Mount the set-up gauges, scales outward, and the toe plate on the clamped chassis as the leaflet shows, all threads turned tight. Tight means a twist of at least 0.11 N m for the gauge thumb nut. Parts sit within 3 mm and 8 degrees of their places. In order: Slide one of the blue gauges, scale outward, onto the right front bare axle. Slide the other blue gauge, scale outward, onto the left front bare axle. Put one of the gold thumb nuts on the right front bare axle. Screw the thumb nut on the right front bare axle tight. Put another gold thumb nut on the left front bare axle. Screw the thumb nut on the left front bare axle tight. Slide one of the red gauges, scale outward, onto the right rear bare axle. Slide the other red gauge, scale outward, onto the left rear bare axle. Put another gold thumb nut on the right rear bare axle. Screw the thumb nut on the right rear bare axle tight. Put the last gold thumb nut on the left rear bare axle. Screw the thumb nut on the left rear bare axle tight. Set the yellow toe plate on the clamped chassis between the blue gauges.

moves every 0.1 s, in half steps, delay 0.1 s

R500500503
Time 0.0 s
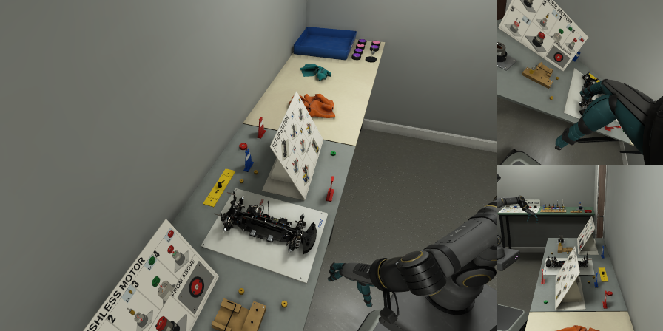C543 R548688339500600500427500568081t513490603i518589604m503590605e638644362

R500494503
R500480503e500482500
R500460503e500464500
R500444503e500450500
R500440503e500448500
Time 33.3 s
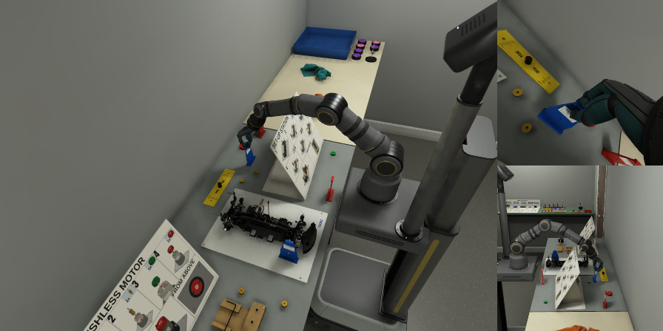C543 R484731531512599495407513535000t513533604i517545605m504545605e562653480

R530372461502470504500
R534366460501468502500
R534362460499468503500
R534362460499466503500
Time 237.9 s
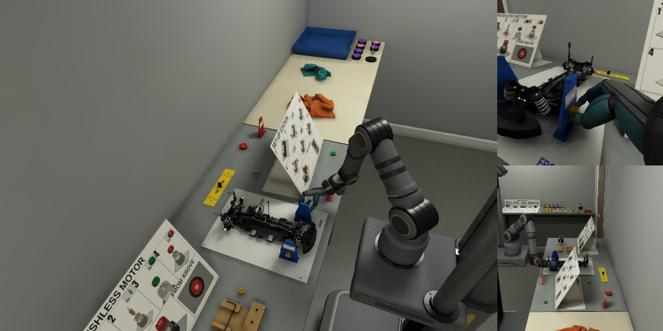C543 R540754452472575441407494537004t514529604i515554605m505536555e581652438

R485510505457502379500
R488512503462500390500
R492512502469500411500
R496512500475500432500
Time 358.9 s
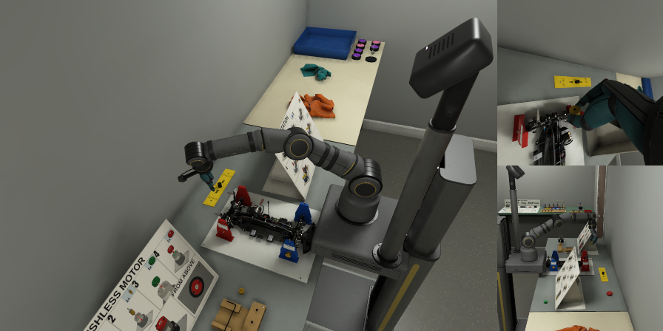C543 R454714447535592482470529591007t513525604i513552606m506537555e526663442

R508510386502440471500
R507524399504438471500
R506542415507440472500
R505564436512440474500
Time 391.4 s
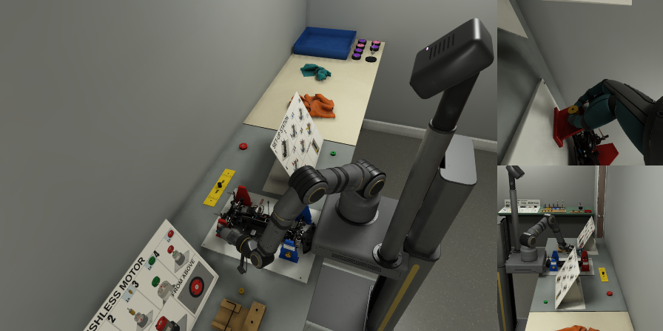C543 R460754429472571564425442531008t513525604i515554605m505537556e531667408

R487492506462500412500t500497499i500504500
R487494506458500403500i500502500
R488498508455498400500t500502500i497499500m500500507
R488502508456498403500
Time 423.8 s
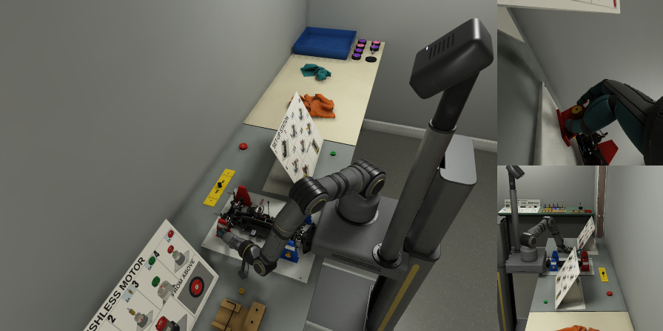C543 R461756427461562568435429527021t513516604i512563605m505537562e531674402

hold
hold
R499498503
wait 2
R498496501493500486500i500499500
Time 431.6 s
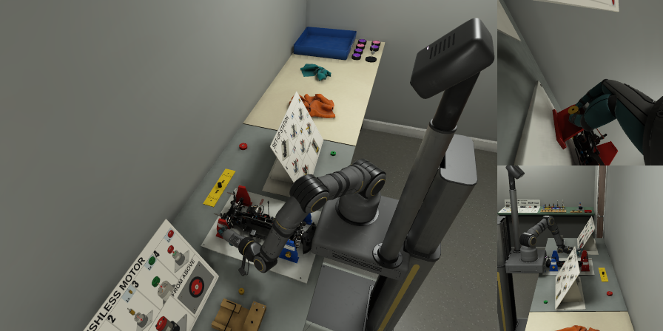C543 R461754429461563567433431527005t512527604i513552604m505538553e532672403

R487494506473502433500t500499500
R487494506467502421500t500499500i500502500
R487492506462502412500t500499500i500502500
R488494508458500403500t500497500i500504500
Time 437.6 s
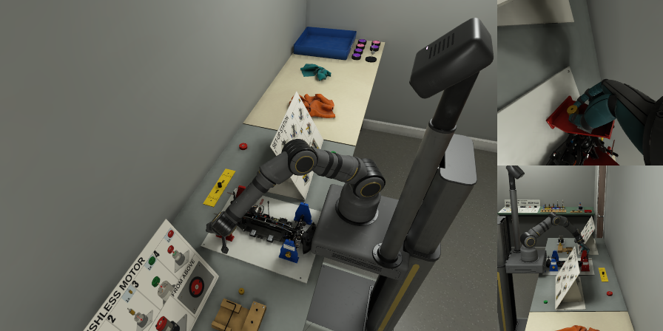C543 R460753430527587542409509540004t512528604i518552605m505537558e528660426

R511510495539496601500t504520492m500500498
R508512498535496588500t506521492m500500498
R506512504529496570500t505519492i494486493m500500498
R501510506520498546500m500500498
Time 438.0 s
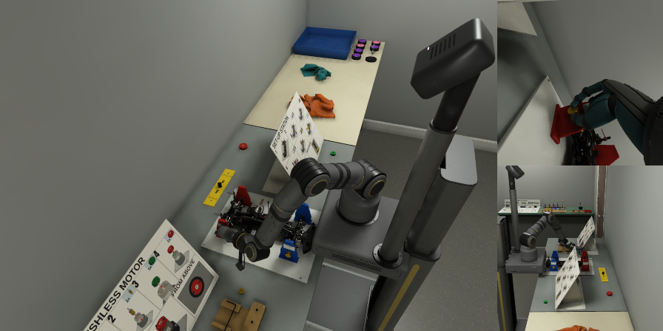C543 R461754429475574562423446533000t510530603i522548604m505537555e532665408

Rt506517493i496484492m500501498
Rt509518493i502482492
Rt508518494i503484494
Rt508517494i502486494
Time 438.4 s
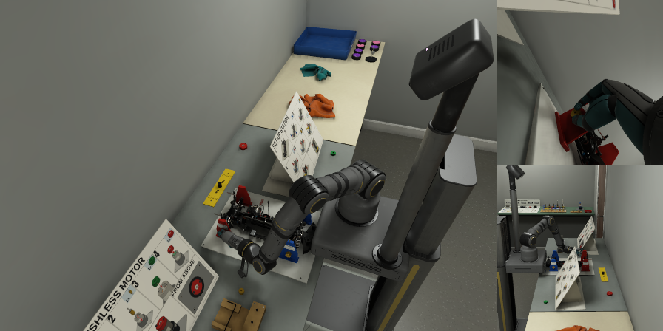C543 R460755427460563567434429527002t506529603i514550604m505538553e531673402

Rt504512496i499488495
Rt501504499i499496499
Rt500499500i501500500
Rt500499500i500501500
Rt500498500i500503500
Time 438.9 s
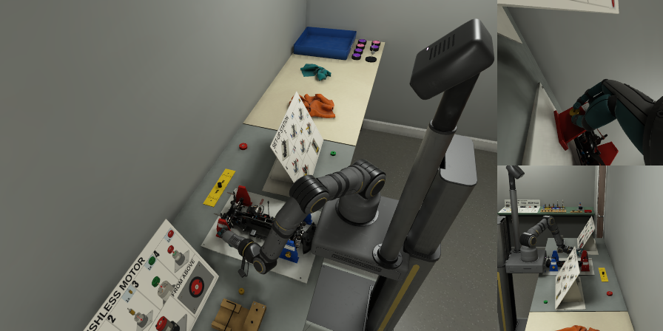C543 R460754428460562567434429527003t507528603i517549604m505538553e531673403

Rt501498500i500504501
Rt501493500i499509501m500499502
Rt504490501i499514502m500499505
R500500513t504492501i496517502
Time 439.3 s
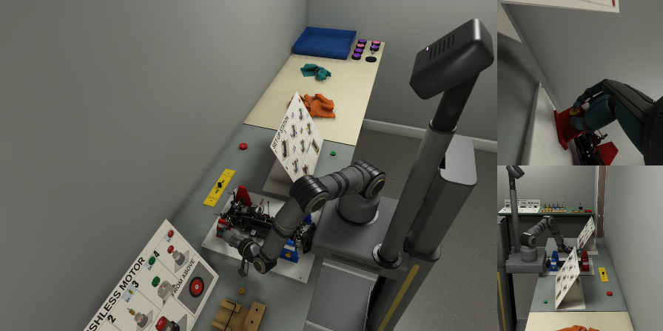C543 R460755428460562567435429527012t509521603i517554604m505537555e531673403

Rt503496501i495516501m500500505
Rt501498501i496502500m500500505
Ri499495500
Rm500500503
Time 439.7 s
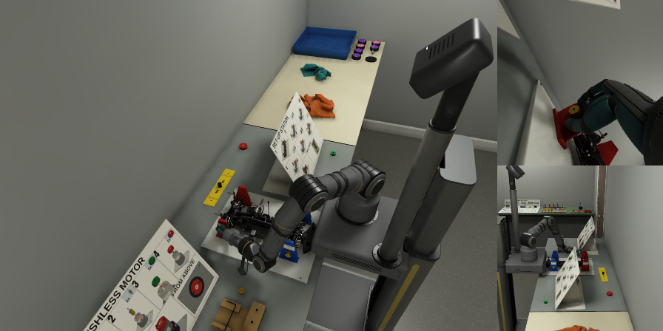C543 R460755429461562568435429527022t512517605i512566606m505537560e531673403

hold
hold
R498496501493500486500t500502500i500498500
R496494500488500470500
R494490501479500450500
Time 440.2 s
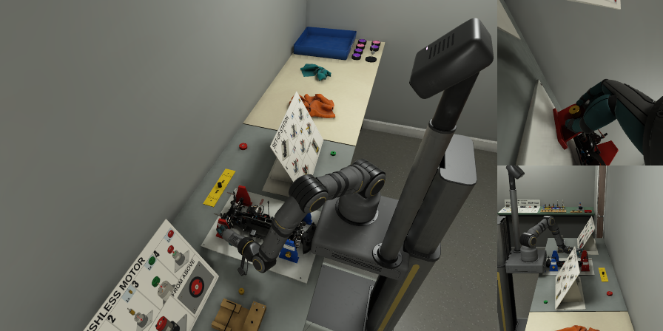C543 R460755429462563567433431528019t513517605i513561606m505537562e531672403

R492492502474500435500
R491490504467500421500
R489492505462500412500
R487494506459500404500
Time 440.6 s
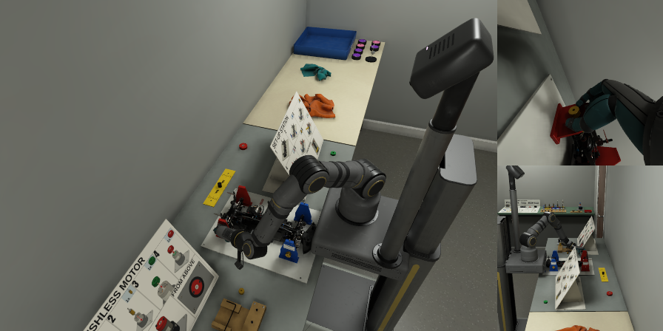C543 R460754429490582557414464536017t513519605i513560606m505537562e532661413

R486498507456498399500t500504500i500496500
R488500508456498403500t500506500i500494500
R491504509459498413500t500506500i500494500
R495504509468498433500t500506500i500495500
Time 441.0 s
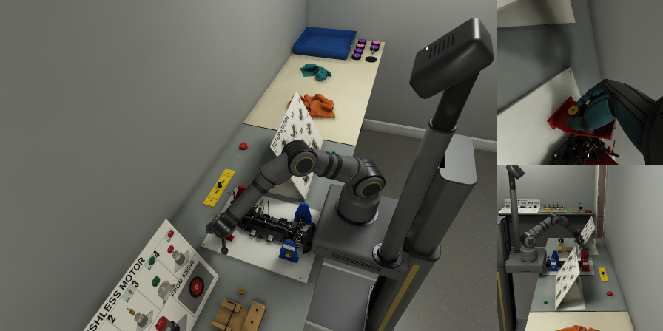C543 R459754429540584536411526538013t513522605i513557606m505537562e526664430

R498504505479500455500t500506498i500493498
R504500503496500491500t501512495i502486495m500500497
R506496499511500523500t501517494i503481493
R512492497527500562500t502519493i504480492
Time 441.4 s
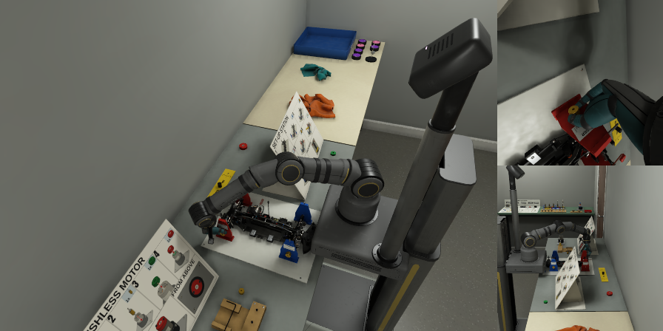C543 R459754430565572524424557532006t513526604i513553605m505537562e520677434

R513492494538500588500t502520492i504479491m500500497e560388436
R515494490544500607500e567412399
R515498490547498613500t503520492m500500497
R514502491543496610500i503479491m500500497
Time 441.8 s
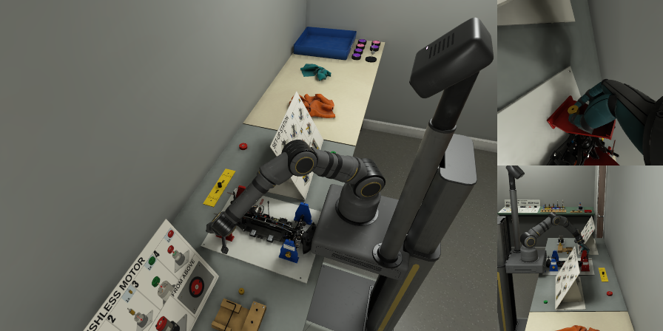C543 R460754429520587545408501540005t512527604i514552605m506537558e531659420

R513504494539496601500
R510506498535496588500
R508506498528496569500t503515495i503484494m500500498
R503504501513496532500t501505499i501494499m500500499
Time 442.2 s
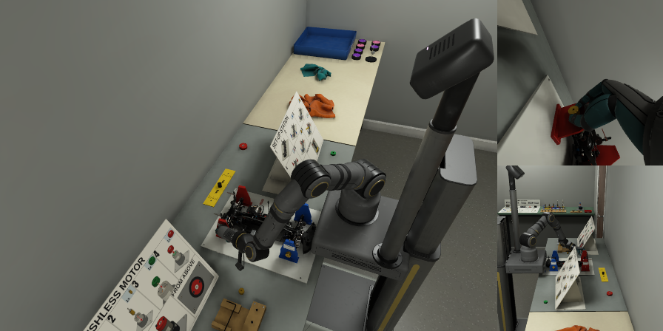C543 R460754429476574562422446533005t512527604i513552605m506537555e533665406

R499498503497498493500t500499500i500501500m500500501
R493494503483500459500
R489492505474500437500t501498500i500501500
R488490503468500422500t500498500i500502500
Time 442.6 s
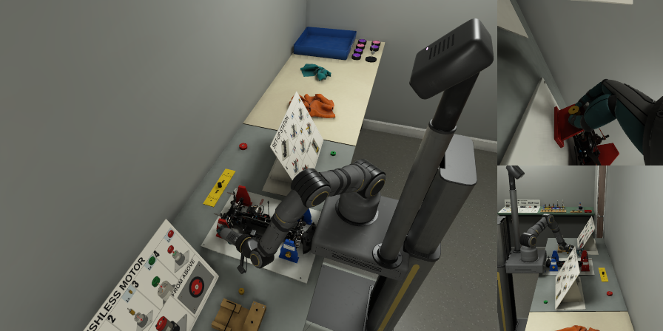C543 R460754429472572564425442531008t512525604i513554606m506537555e533667405

R488490503462500412500t500495500i500505500m500500501
R487494506459500404500t501495500m500501503
R486498509456498399500t501503501i500496500m500500507
R489500510456498403500
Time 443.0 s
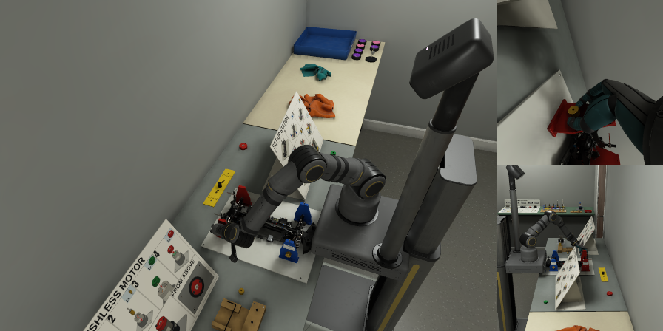C543 R460754429521587544408502540015t512520604i513558606m506537558e528660425

R491504509459498413500t500506500i500494500
R496504506467500431500t500504499i500496499
R500504504479500455500t501510497i502489497m500500498
R504500503496498491500t502515495i503483494
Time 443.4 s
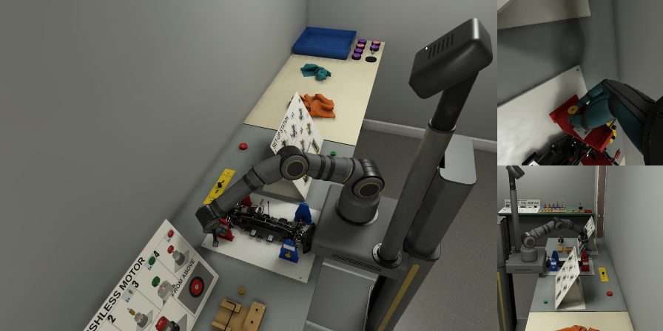C543 R459754430559576527420550534008t513525605i513554606m506537563e521673433

R506496499512498525500t502518494i504479492m500500497
R511492495527500562500t501518493i503479491m500500497
R514492491538500590500t501518493e561388433
R515494490544500607500i500481492m500500497e568412397
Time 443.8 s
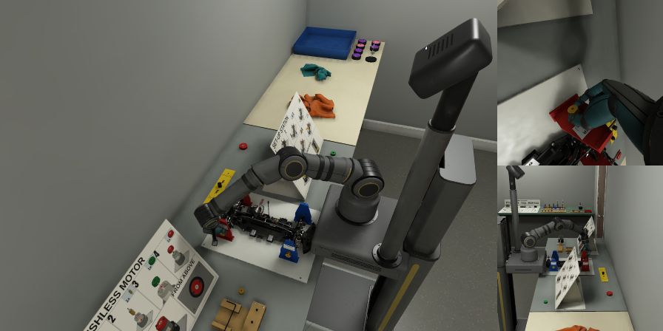C543 R459754430548582532414536537005t513527604i516552606m506537559e526664430

R515498490547498613500t503517494
R514504493542496608500
R514510496539496601500t506517494i500479491m500500498
R511514499535494588500
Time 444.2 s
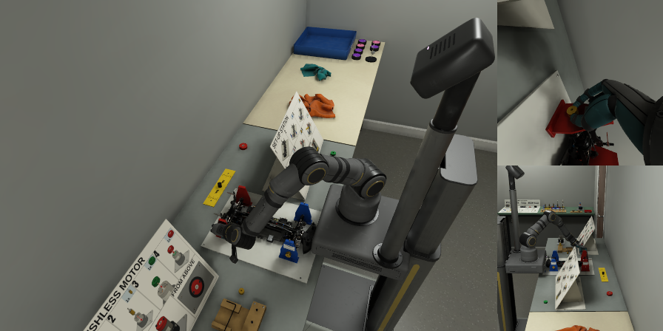C543 R460753429499584554412474539003t510529603i518552606m506537556e533659414

R508516503530496572500t509514496i501482492m500500498
R503516505517496545500t505508498i502490496m500501498
Rt504506499i501491497m500500499
Rt504502500i499492497
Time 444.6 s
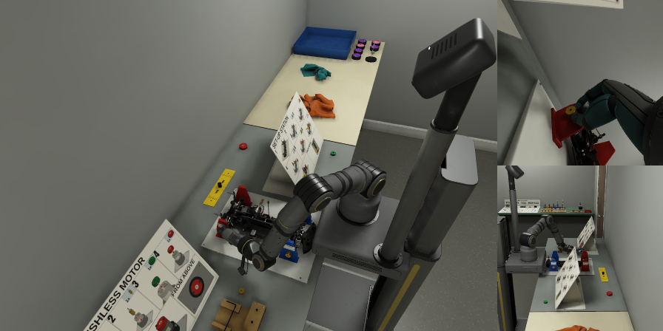C543 R461753428463564568433431528000t509532602i515551605m506537554e533672400

R494508507501498502500t505499501i500494498m500499502
Ri501493498m500500503
hold
R495506509498498496500t504500500i501495498m500500501
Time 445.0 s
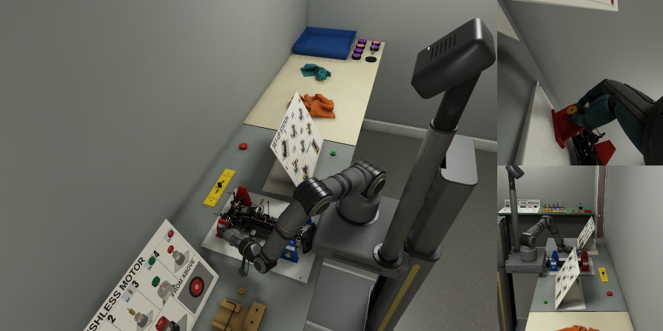C543 R461754428461562568435429527002t508531602i513552605m506537556e533673400

R493504508493498486500t501501500i500498500m500500499
R491502509487500468500t499500500i500501500
R488498508479500450500t500499500i500501500
R486496509472500436500t501498500i500501499
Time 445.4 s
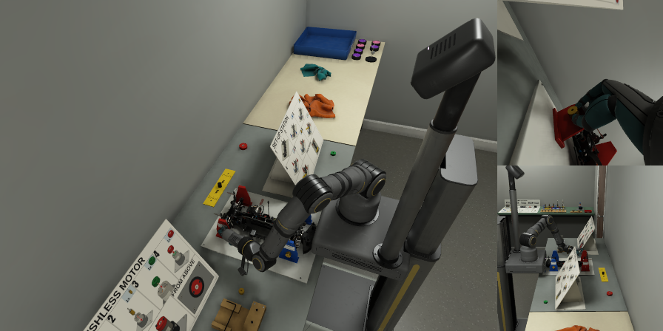C543 R461754428466567566430435529003t507530602i513554605m506537556e533670402

R487494510465500421500t501497501i500502500
R487494510462498412500t502494501i500505500m500500501
R487494510459498404500t503492501i500505500m500499503
R486496509455498400500t504495502i500497500m499500507
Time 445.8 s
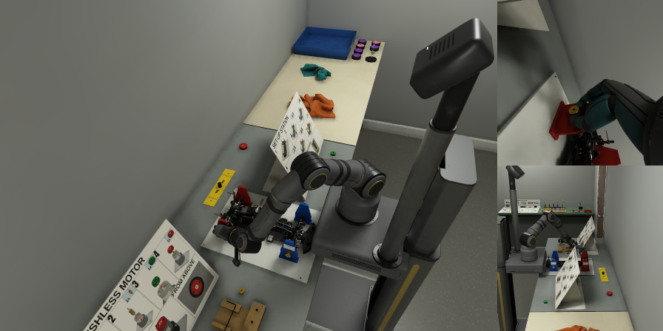C543 R460754429508586550409486539010t510525603i513558605m506537556e531659419

R486500509455498404500t502497501i500496500
R488502508457498414500i500496500
R493502508466498434500i500495500
R496500506479498455500t501506499i501495499
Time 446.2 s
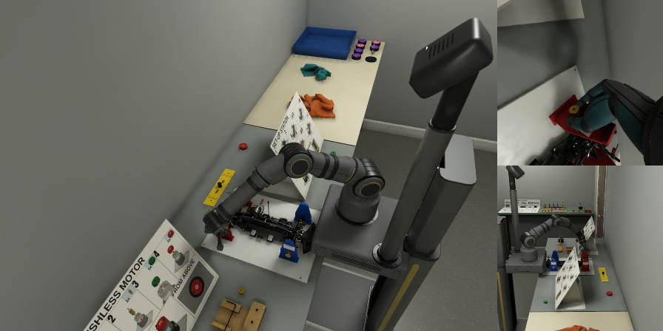C543 R459754430552580531416540536013t512521604i513556605m505537562e523668431

R502498504496498491500t501514497i502488496m500500498
R506496499512500525500t502520494i503481493m500500497e517452503
R509490496528500564500t502519493i503480492
R512490492538500590500t502519493i503479491m500500497
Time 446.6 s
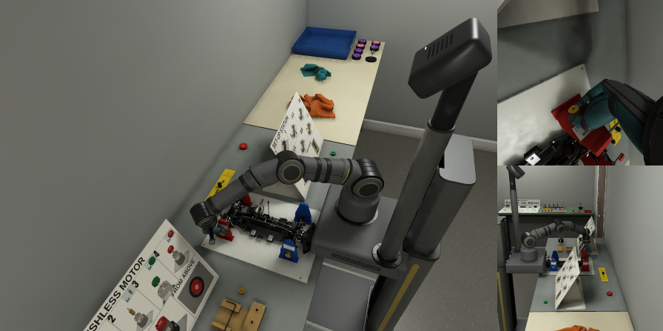C543 R459754430558576528420549534005t512527603i513553605m505537560e523669433

R514492491544498607500
R513496490544498612500t503518493m500500497
R513504494542498608500i493487494
R509506496539496601500
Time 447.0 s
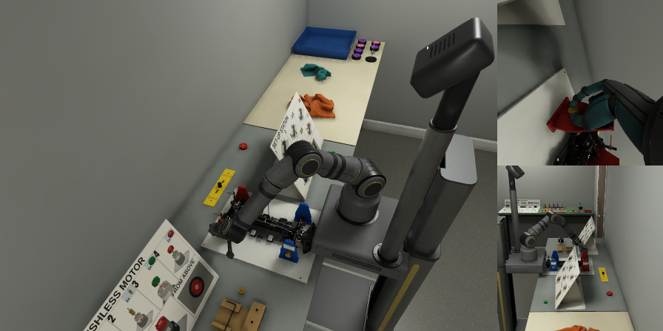C543 R460754429513587548409491540000t510530602i525546604m505537557e530659421

R505506502535496588500t506513496i493486493m500500498
R507504510530496572500
R507502514520500548500t511513496m500500498
R508498516t510513496i502486494m500500498
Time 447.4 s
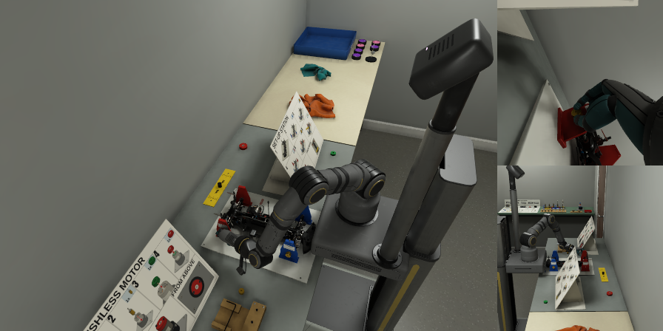C543 R460755427467569565427438530001t504530602i514549605m505537555e532669405

Rt507512496i502489495m500501498
Rt505512496i501490496
R507494514501502502500
Rt505516494i501486494
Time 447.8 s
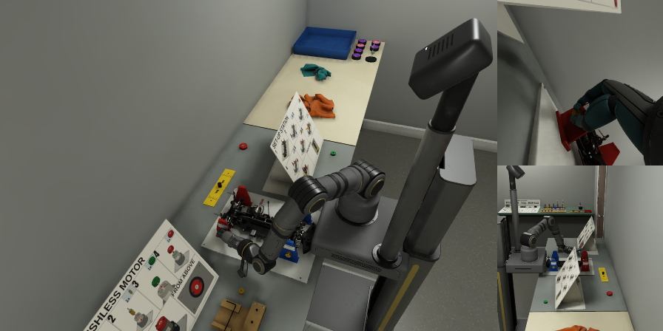C543 R460755428460563567434430527003t510528603i515548604m505538553e531673402

Rt505518493i502485493
hold
Rt504511496i500491496m500499502
Rt502499500i498502500m500500505
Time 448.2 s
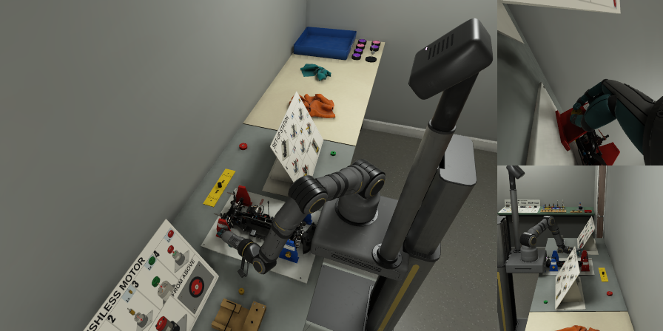C543 R460755428460562567434429526003t511528603i517548604m505538552e531673402

Rt502490501i498511501m500498507
Rt502489502i498514502m500499507
Rt501491501i497516502m500500505
Rt500496501i497517502
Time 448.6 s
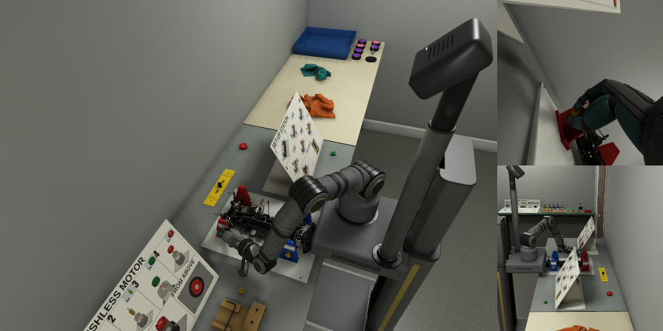C543 R460755428460562567434429526010t513521604i516550604m505536560e531673402

Rt500499500i496516501
Ri498501500
Ri499496500
Ri500494500
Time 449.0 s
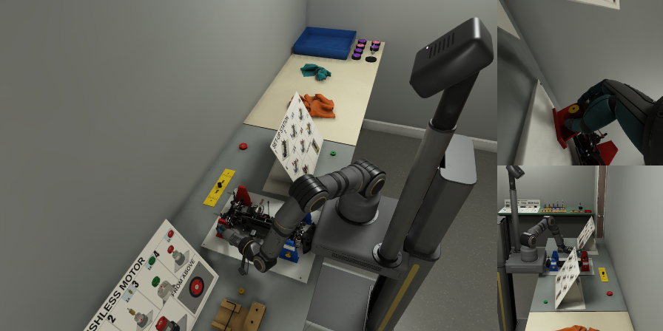C543 R461755429461562568435429527022t513517605i512566606m505537562e531673403

hold
hold
R497496499491500482500t500502500i501498500
R494492501484500461500t500506499i501493499
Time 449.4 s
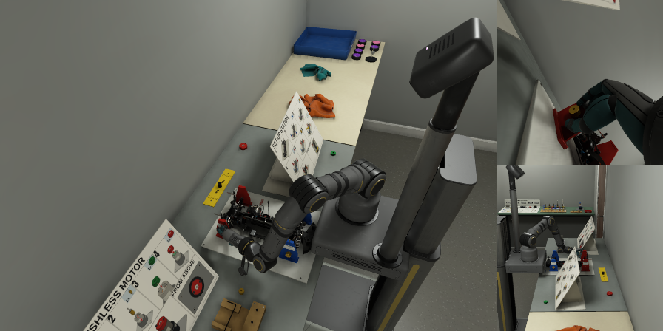C543 R460755429460562568435429527020t513517605i512562606m505537562e531673403

R490490502474502437500t500502500i500498500
R491490504467502421500
R488492503462500412500
R487492506460498411500t500502500i500497500
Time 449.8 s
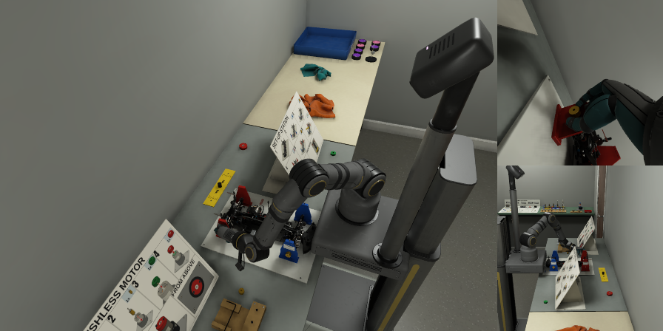C543 R460754429491582557414465537016t513520604i513559605m505537562e532660415

R487496506464496420500t500504500i500494500
R491498509470498437500t500504500
R496500506481498460500t499504500i500494500
Rt499504500i500494500
